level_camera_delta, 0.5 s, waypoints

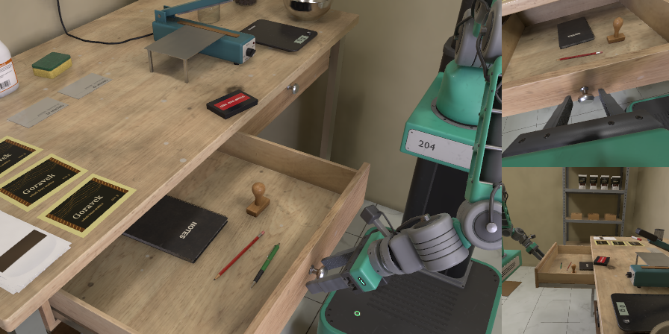R 145 781 695, -60 71 36, 51 -1 86, 60. Camera 829, 1 60 80, 100 -1 0

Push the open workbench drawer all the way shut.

R495500503500499500500
